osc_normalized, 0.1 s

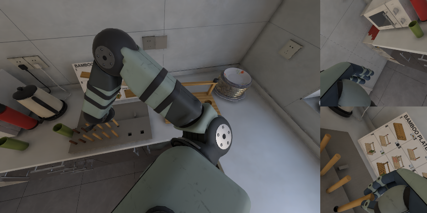R 503 -76 950, 0 0 -100, 94 -33 0, 5, tips 12 30 105, 20 49 105, 5 47 105, -8 34 50. L 410 457 1154, 1 0 -100, -82 -58 -1, 81, tips 13 10 103, 18 -89 104, 3 -89 105, -11 -90 102. Base. Head -48 56. Camera 101 -51 1500, 37 -41 -83, -74 -67 0

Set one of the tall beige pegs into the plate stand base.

[0.000, 0.000, 0.002, 0.000, 0.000, 0.000, 1.00, 0.000, 0.000, 0.000, 0.000, 0.000, 0.000, 0.007, 0.010, 0.005, 0.000, 0.000, 0.000, 0.000, 0.000, 0.000, 0.000, 0.000, 0.000, -1.00, 0.000, 0.000, 0.000, 0.000, 0.000, 0.000, 0.000, 0.000, 0.000, 0.000, 0.000, 0.000, 0.000, 0.000, 0.000, 0.000, 0.000]
